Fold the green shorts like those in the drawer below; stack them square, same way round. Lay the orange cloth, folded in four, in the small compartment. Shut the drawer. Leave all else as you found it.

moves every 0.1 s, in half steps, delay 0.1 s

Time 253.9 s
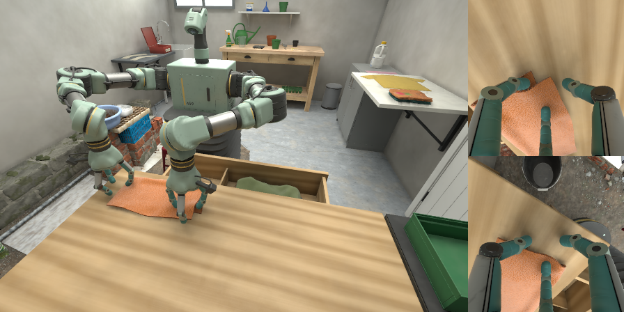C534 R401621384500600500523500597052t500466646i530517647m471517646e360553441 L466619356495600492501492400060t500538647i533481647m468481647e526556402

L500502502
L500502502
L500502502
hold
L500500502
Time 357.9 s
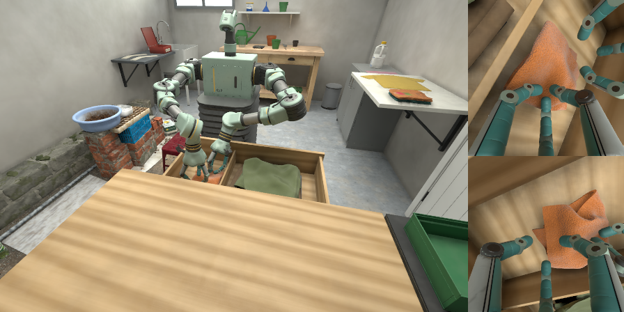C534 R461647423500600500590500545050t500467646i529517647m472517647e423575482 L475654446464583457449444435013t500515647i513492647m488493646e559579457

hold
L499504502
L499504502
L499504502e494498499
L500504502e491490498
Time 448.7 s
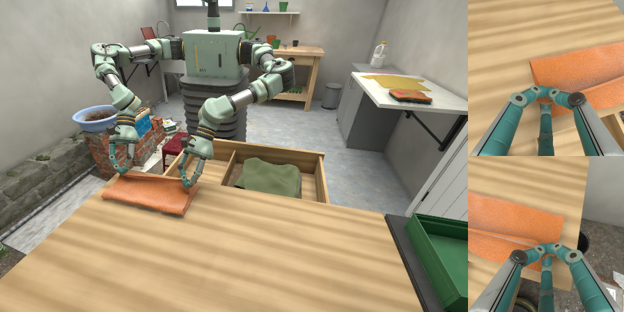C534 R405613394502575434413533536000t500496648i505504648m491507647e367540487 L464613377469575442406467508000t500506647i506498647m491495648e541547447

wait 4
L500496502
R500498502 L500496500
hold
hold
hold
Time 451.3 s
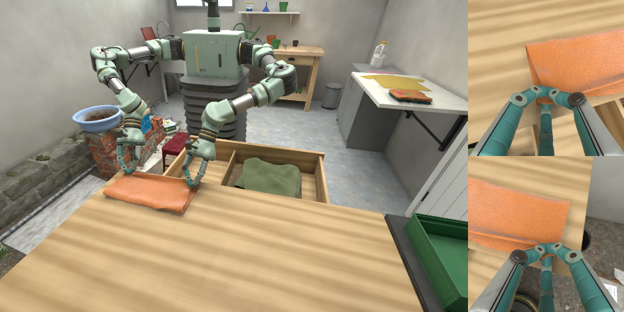C534 R407619401501576435412532536000t500496648i505504648m491507647e365543489 L465619385469577443406468508000t500506647i506498647m491495648e543550447

hold
Rt500533474i463477461m538476463 Lt500468476i462520461m541524460
R500496502t500526481i470481471m532480473 L501494504t500475483i469516472m534519471
R501494504t500504494i491493490m512491491 L501492504t500495494i490504491m513508490
R501492504t500497498i500499497m504496498 L503490503t500502499i501498498m503502497
R501492506t500487499i509505498m495502499 L503492503t500512499i510492499m494496498
R501492506t500485499i512508499m492505499 L501492506t500513500i512489500m492494499
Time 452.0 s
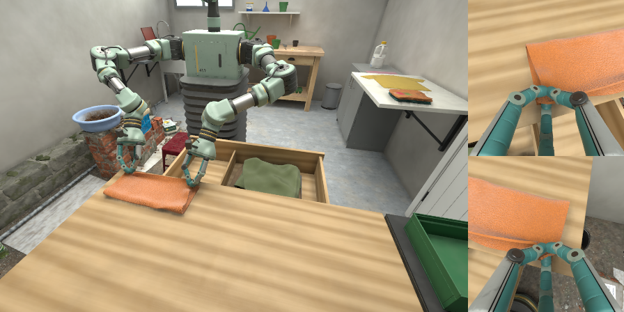C534 R406618401501576435412532536002t500492647i507503646m490505647e365543489 L465618385470577443406468508003t500509646i508498646m490495647e544550447

Rt500485499i513508499m492505499 Lt500513500i512490500m491494499
Rt500494500i506504501m495503500 Lt500504501i505496501m495497501
Rt500501501i501500501m499501501 Lt500499501i500500501m499500501
L501498504
R503498503 Lt500498500i498502500m502501500
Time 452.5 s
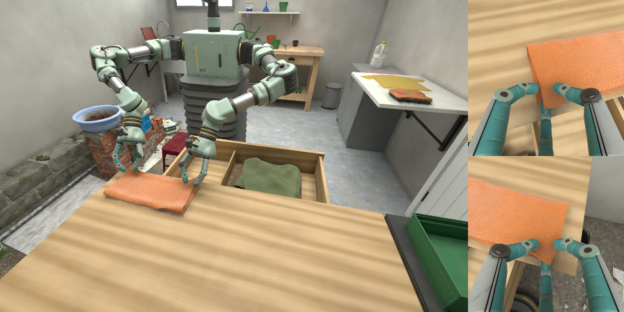C534 R406618402501576435412532536025t500479646i518510646m483510646e364542489 L465618385470577443406468508025t500520647i518489647m482490647e544549447

hold
hold
hold
R499496506 L501496506
R498496509 L504496507
R495496515 L509496512
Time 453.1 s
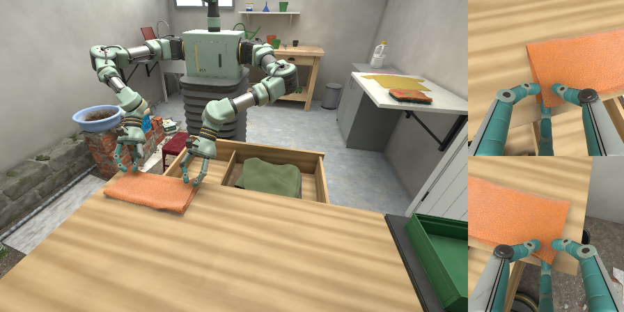C534 R407618402501576435412532536023t500481647i517509646m483510647e364542489 L466618386469577443406468508022t500519647i517490647m484490647e544549447

R495496522 L514498517
R492498528 L519498522
R491498531e488494509 L522498524
R489498533e486494511 L524498525
R489496533 L526496525
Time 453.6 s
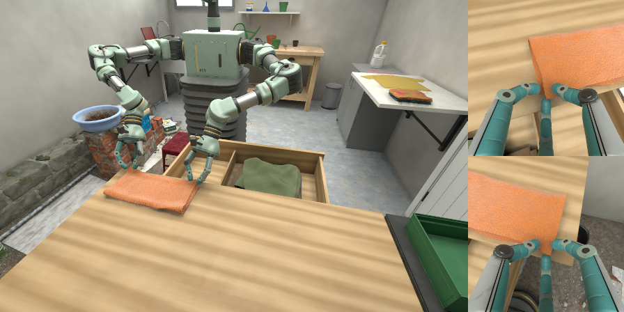C534 R405618407501576435412532536023t500481647i517509646m483510647e361541492 L469618389470576443406468508022t500519647i516490647m484490647e549549449

R487492534 L526492523
R486486530 L525486521
R486478528 L525478519
R487472525 L522472517
R489466523 L520466516
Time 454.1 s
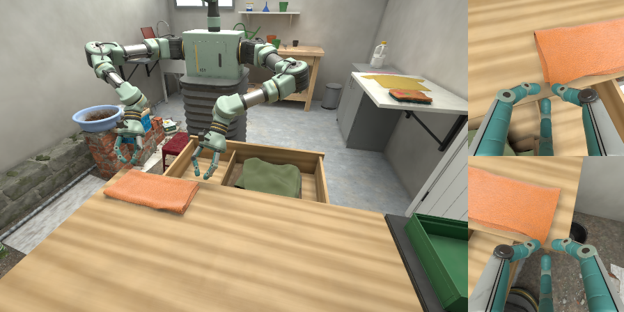C534 R402615413501576435412532536023t500481647i517509646m483510647e356539496 L475615393469576443406468508022t500519647i516490647m484490647e556547450

R490464519 L517464512e513472503
R491466514 L516464509
R492470512 L512470508
R494476508 L510476506
R497482505 L505484505
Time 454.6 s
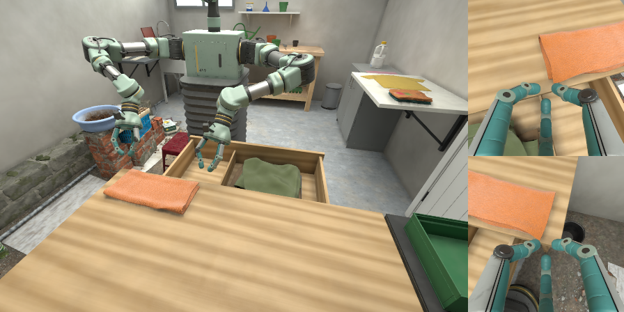C534 R400608416501576435412532536023t500481647i517509646m483510647e353535499 L478609395469576443406468508022t500519647i516490647m484490647e559542452

R499490504
L500494502
hold
hold
B503500500
B512500500
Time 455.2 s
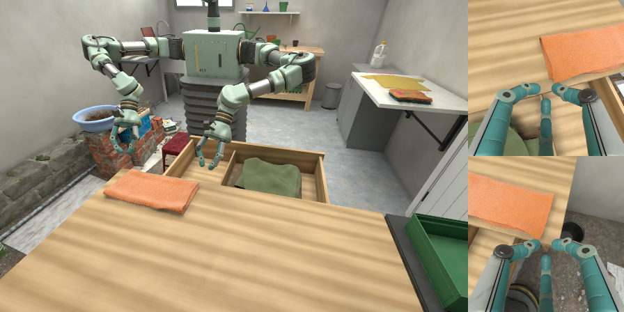C534 R400608416501576435412532536023t500481647i517509646m483510647e353534500 L478608395469577443406468508022t500519647i516490647m484490647e559541451

B522500500
B525500500
R498504492502500500500 B519500500
hold
hold
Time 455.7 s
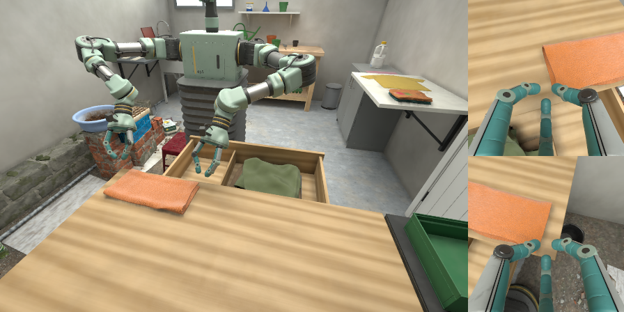C534 R397609406501577436412531536023t500481647i517509646m483510647e351534491 L476609384470577444405468507022t500519647i516490647m484490647e557541443

hold
hold
hold
hold
hold
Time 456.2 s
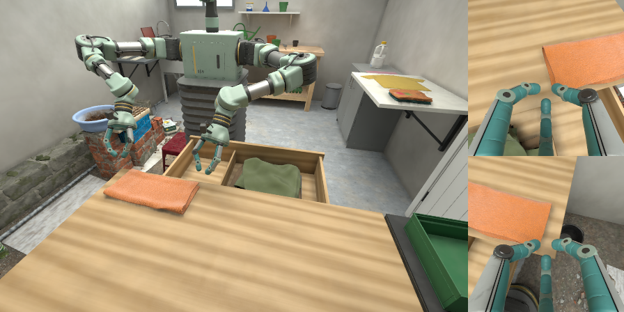C534 R398607408501576435412532536023t500481647i517509646m483510647e351534491 L476607387469576443406468508022t500519647i516490647m484490647e557541443

hold
hold
hold
hold
hold
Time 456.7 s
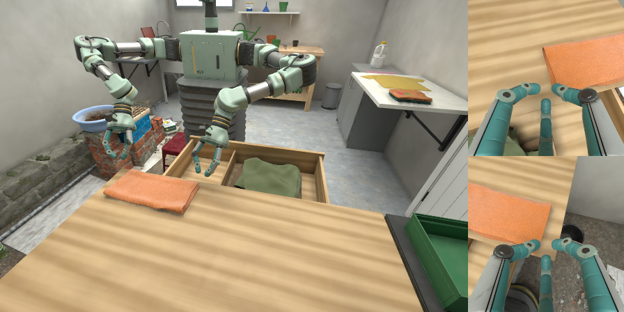C534 R398607408501576436412532536023t500481647i517509646m483510647e351534491 L476607387469576443406468508022t500519647i516490647m484490647e558541443

R507496496502500498500t500492500i506504500m494503500 L504498501t500504500i503498500m497498500
R514494491501500496500t500484500i514508500m486508500 L509496504
R525490484502498491500t500477500i520512500m480511500 L518494508500502500500i503498500m497498500
R530488479504498489500t500474500i523514500m476514500 L523494509
R535488474505498485500t500476500i522513500m478513500 L527494510
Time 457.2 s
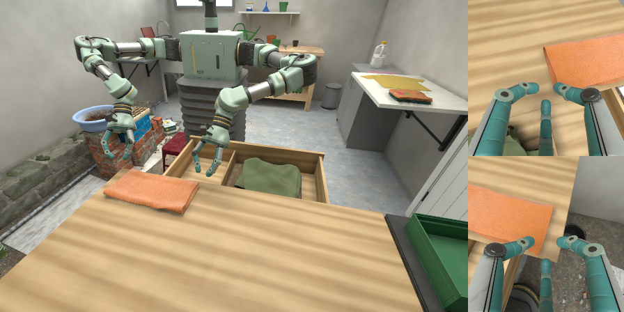C534 R400607406504577436413534536057t500462647i531518647m469518647e353534489 L478607387469577444406468508029t500523647i519489647m481489647e560541444

R536488471504498483500 L529494510500502500500
R538490471504498483500 L529494510
R538490471504498483500 L530494507500502500500
R536492471505498485500 L529492510
R535492472505498485500 L529492510500502500500
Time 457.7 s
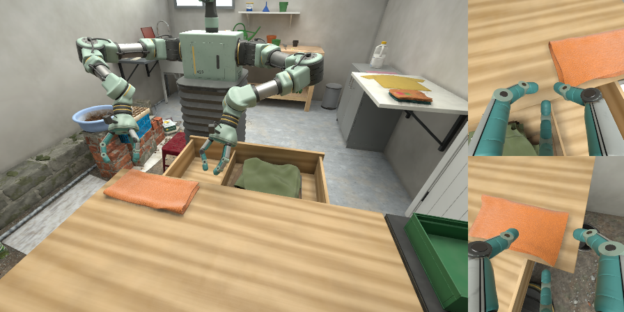C534 R408605399514578439417543536098t500443647i549529647m451529647e357535485 L484607388468577444406468509030t500523647i520488647m480488647e566541447

R533494472505498485500 L529492510500502500500
R533496474504498483500 L530494507500502500500
R533496474504498483500 L529492510500502500500
R531496474504498483500 L529492510500502500500
R531496474504498483500 L529492510500504500500
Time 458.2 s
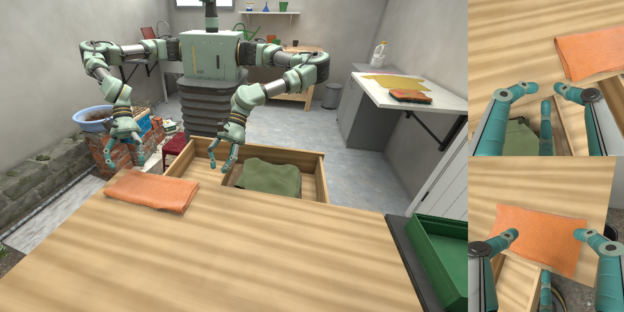C534 R416605393525578443423551537099t500442647i550529647m450529647e362538481 L490606390468577445406468511030t500523647i520488647m480488647e572540450

R529498475504498483500 L529494510
R530498477505498485500 L529494510
R528498477507500486500 L529492510500502500500
R528502477509500486500 L529492510
R526506478511502485500 L529492510500502500500
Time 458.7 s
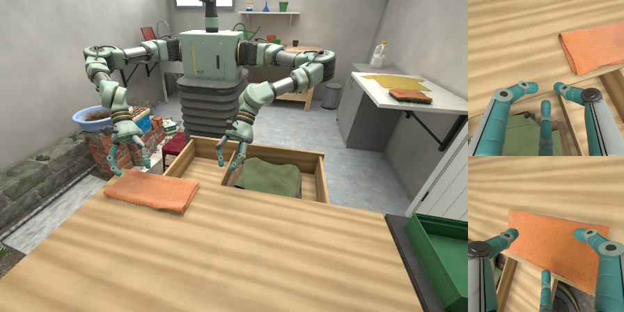C534 R423605387534577446429559538099t500442647i550529647m450529647e367543477 L497605391466577445406468513030t500523647i520488647m480488647e578540454

R524512478511502485500 L529494510500502500500
R524516478511504485500 L529494510500502500500
R524518478511502485500 L529494510
R522522481511502485500 L527492510500502500500e518494514
R520522481511502487500 L527492508500502500500e516490515
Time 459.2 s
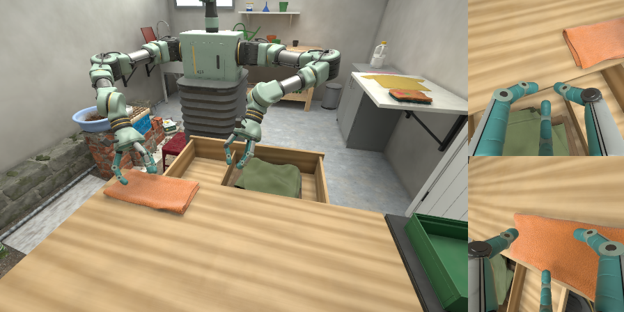C534 R428608381542577453436563545099t500442647i550529647m450529647e375549472 L503604393466577446406468514030t500523647i520488647m480488647e583539459

R517520484509504488500 L525492509
R514520489508504490500 L520496508500502500500
R510512491506502490500 L514494507
L507492505
hold
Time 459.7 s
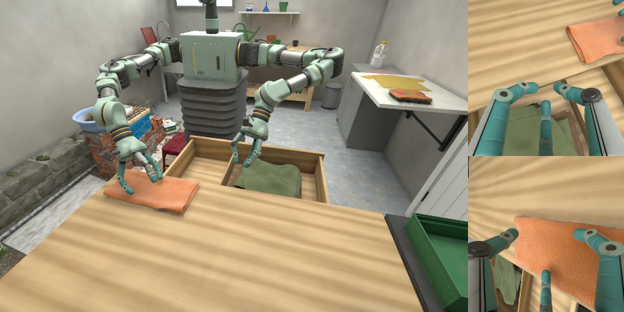C534 R432613377548577457442564550099t500442647i550529647m450529647e383555469 L508603394465577446407468515030t500523647i520488647m480488647e587538462

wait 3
L498498502
hold
L497498503
L497498503
hold
hold
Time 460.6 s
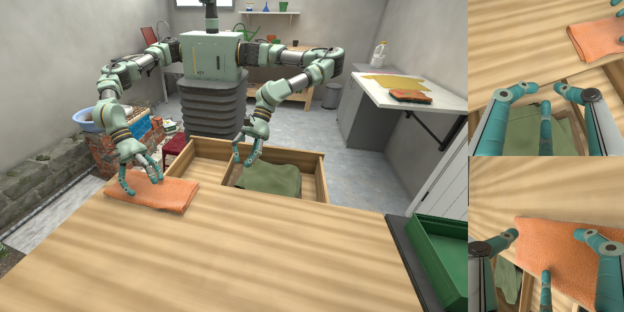C534 R432613377548576457443565550099t500442647i550529647m450529647e383555469 L508603394465577446407468515030t500523647i520488647m480488647e587538462

hold
R499500504
R499502504
R499506504
R499508504
R499510504
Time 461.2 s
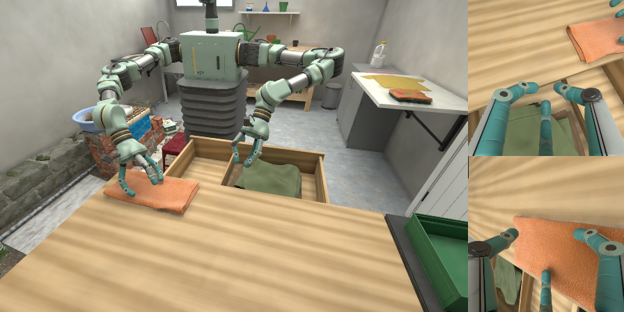C534 R432614377548576457443565550099t500442647i550529647m450529647e383556469 L508603394465577446407468515030t500523647i520488647m480488647e587538462

R499510504
R499510504
R499510504
R499510506
R499510506m499501499
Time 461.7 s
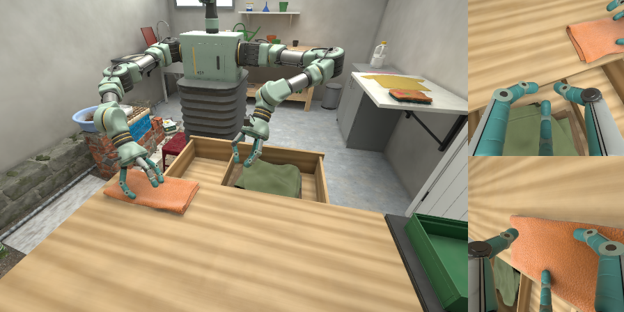C534 R432616377548576457443565550099t500442647i550528646m450528647e384557469 L508603394465577446407468515030t500523647i520488647m480488647e587538462

R499496504i501501500
hold
hold
Ri501502500m499503500
R499498504
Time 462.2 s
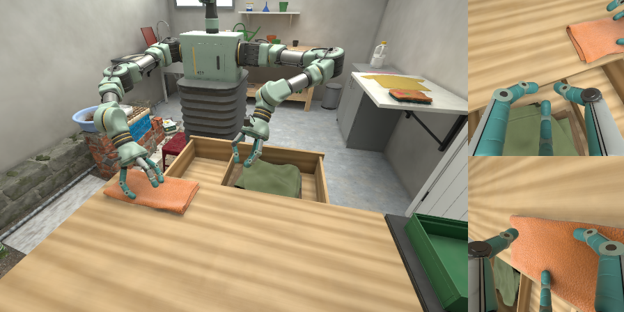C534 R432616377548576457443564550099t500442647i550529646m450528646e384557469 L508603394465577446407468515030t500523647i520488647m480488647e586538462

hold
Rm499502501
R499500504
R499502504
Ri501502500m498502500
R499504504
R499504504500502502500
R499502506500504502500
R499502504500510500500m499503500
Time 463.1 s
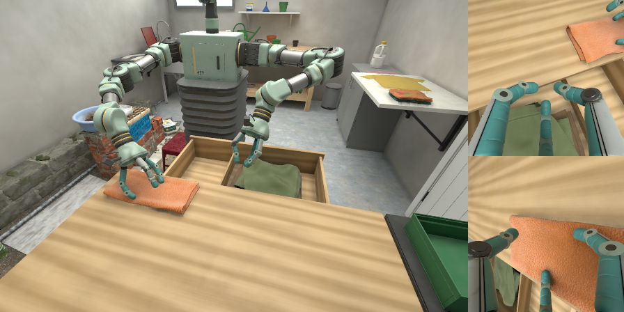C534 R432616377548577457443564551099t500442647i550528647m450528647e384557469 L508603394465577446407468515030t500523647i520488647m480488647e586538462

R498502500500516500500
R500502498500522500500i501503501m498504500
R499502496500526500500i501504500
R499504494500530500500i502504500
R498504492500534500500
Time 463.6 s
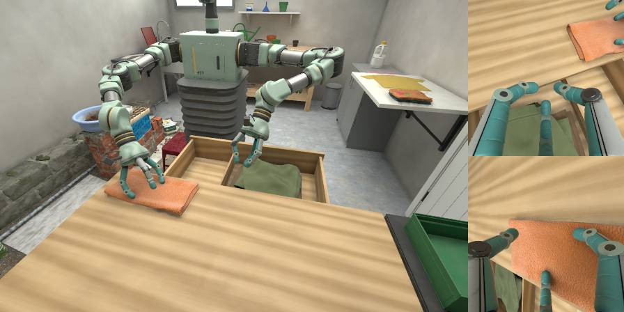C534 R432616376542577452450564558100t500442647i550528647m449530647e382555470 L508603394465577446407468515030t500523647i520488647m480488647e586538462

R498502490498536500500m500502500
R498502492498538500500i502505500
R498502492498540500500m501502501
R499504494498540500500m502501501
R499502494498538500500
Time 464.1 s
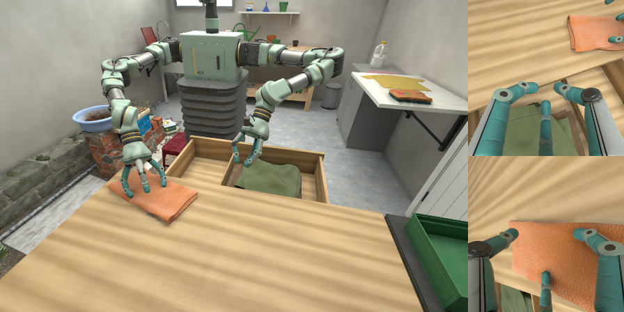C534 R431616374528577443467564570101t500442647i550528647m448530647e384550468 L508603394465577446407468515030t500523647i520488647m480488647e586538462

R499504496498538500500i502505499m502501500
R500504498500534500500
R500502498500532500500
R498502500500528500500
R498502500498524500500
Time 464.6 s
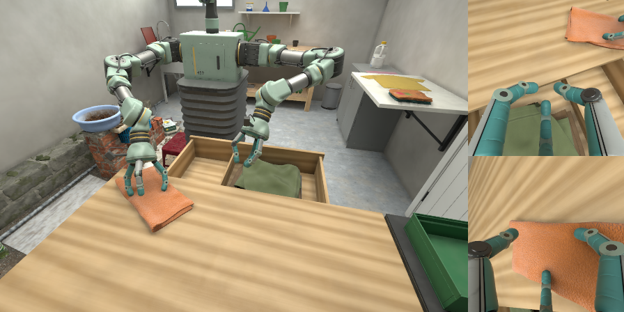C534 R430616372513577438485564576100t500442647i551529646m450529647e388548466 L508603394465577446407468515030t500523647i520488647m480488647e586538462

R498504502498518500500m500501500
R498504502500512500500
R499504504500508500500
Ri500504500
Rm499501500
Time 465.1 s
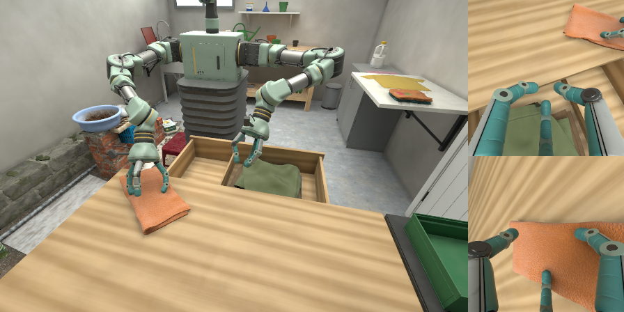C534 R430616372506577436493564577100t500442647i551529646m451529646e390547466 L508603394465577446407468515030t500523647i520488647m480488647e586538462

hold
Ri500503500
hold
Rm499501500
R498502502500504500500
R498502500500508500500
R498504500500512500500
R496504501500516500500
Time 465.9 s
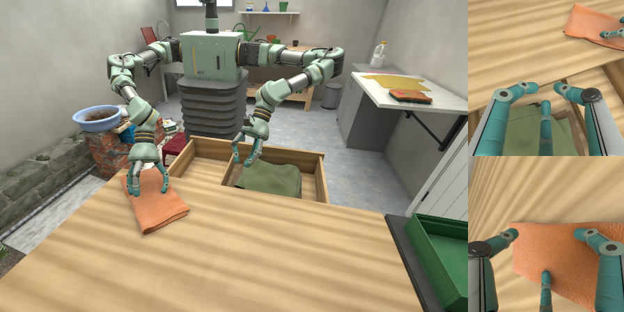C534 R430616372503577436496564577100t500442647i550529646m450529646e391547466 L508603394465577446407468515030t500523647i520488647m480488647e586538462

R495504503498520500500m499501501
R494502501498526500500
R494502501500530500500
R494502501500532500500
R493502504500534500500i501505500
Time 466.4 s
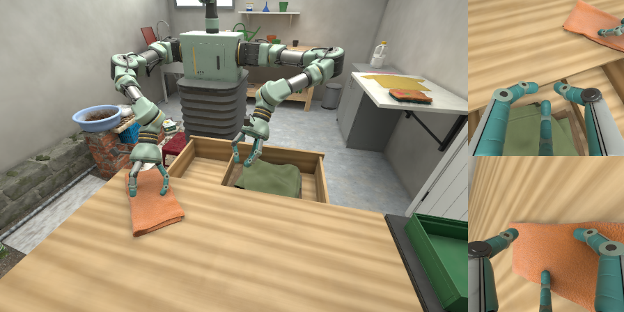C534 R429616372492577437510564576100t500442647i550528646m449529647e396547464 L508603394465577446407468515030t500523647i520488647m480488647e586538462

R493502506498536500500
R494502508500540500500
R494502508500540502500m501502500
R494502510500540502500
R494502512498538502500
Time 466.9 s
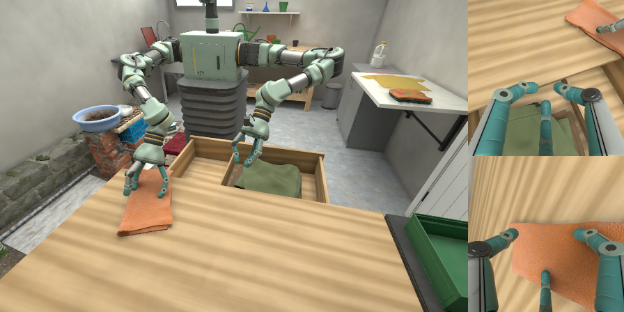C534 R427616372475577441529564571100t500442647i550529647m449529647e404547463 L508603394465577446407468515030t500523647i520488647m480488647e586538462

R495502515498538500500
R495502515500536500500m501502500
R498502517500534500500
R497502515500532500500
R498502517500528500500i502504501
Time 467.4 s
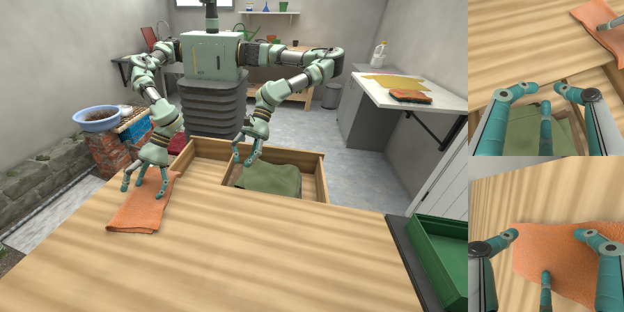C534 R426616375461577449546564561100t500442647i550529647m449529647e413547462 L508603394465577446407468515030t500523647i520488647m480488647e586538462

R497502515500524500500
R497502513500518502500
R496502511500514502500i503504500
Ri503505499
R498502509500506500500
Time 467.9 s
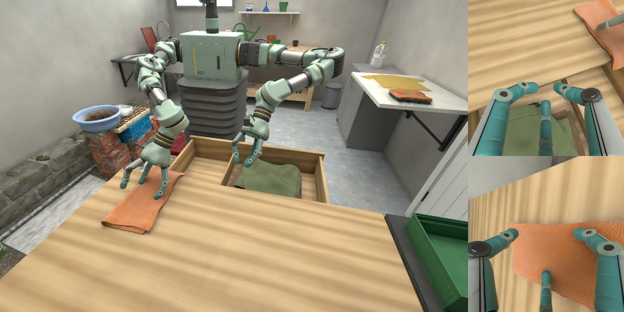C534 R426616376455576454553564555100t500442647i550529648m449529647e418548462 L508603394465577446407468515030t500523647i520488647m480488647e586538462

Rm502501500
hold
Ri502504499
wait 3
Rm501501500
R500502508
R498502511
R499502515i501503500
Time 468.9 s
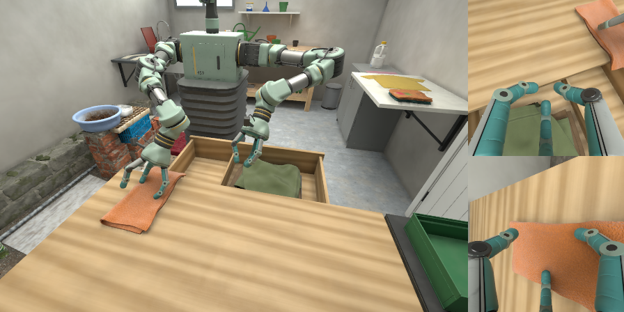C534 R426616377454576455554565554100t500442647i551529646m450528646e418548462 L508603394465577446407468515030t500523647i520488647m480488647e586538462

R502502518
R503502520
R502500518m500503500
R501500514
R500502510
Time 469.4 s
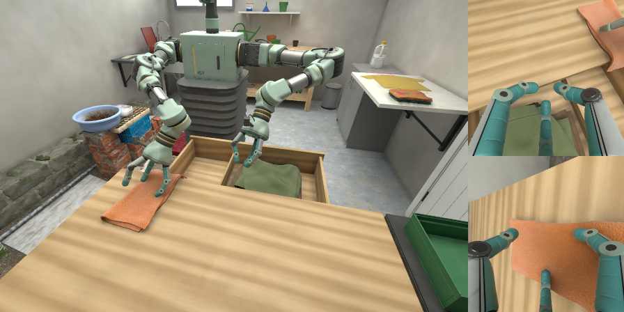C534 R426616380454576455554565554099t500442647i550529646m451528646e416546461 L508603394465577446407468515030t500523647i520488647m480488647e586538462

R500502508i502504500
Rm499504500
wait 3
R498502502m499504500
R498502500m499505500
R497502497
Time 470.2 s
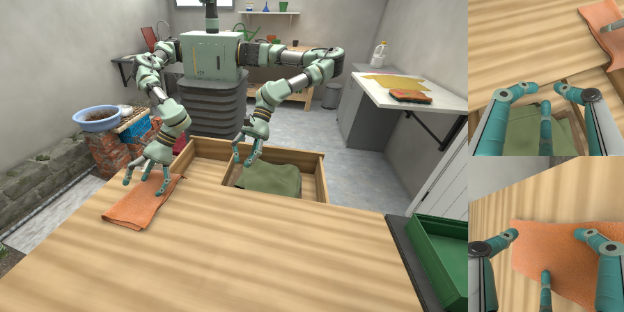C534 R426616380454576455554564554100t500442647i550529647m451529646e416546461 L508603394465577446407468515030t500523647i520488647m480488647e586538462

R497502495
R496502493
R497502495m497503500
R495502497
Ri499501500
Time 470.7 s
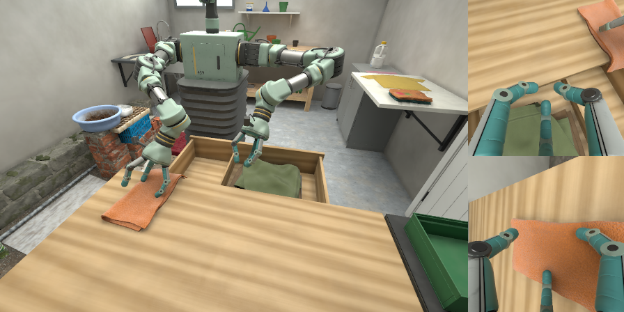C534 R426616378454577455554564554102t500442647i553531646m451530646e417548462 L508603394465577446407468515030t500523647i520488647m480488647e586538462

R498502500m497502500
Ri498500500m496501500
hold
Ri498500501
Ri497500501
R499498504i497499501 Lt500504500i503498500m497498500
R499486504 L495498505t500510500i509495500m491495500
R497472507500498500500i498500500m497502501 L492500508498502500500
R498464511500492502500 L487500513498506500500
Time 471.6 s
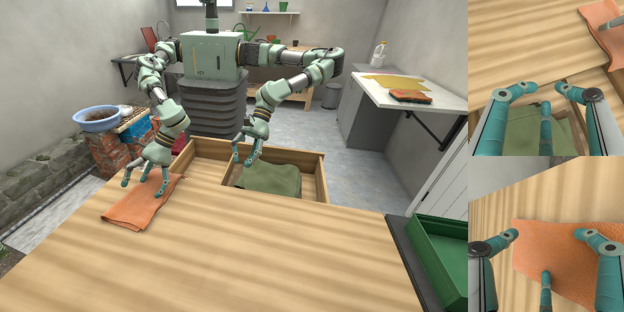C534 R426616378454577455554564554100t500442647i550529647m449530647e417546461 L508603394465577446407468515041t500529647i524486647m476486647e586538462

R499464515501484504500i500500499m500500501 L484502518497508503500
R499472521502476508500i501500500m503498500 L480502521497508503500
R499478521502470508500t500503500i497497500m502499500 L478504521497508503500
R497482523502468510500t500511499i490493500m508495499 L476504520496508501500
R495484524502466510500t500511500m509495500 L476504520496508501500
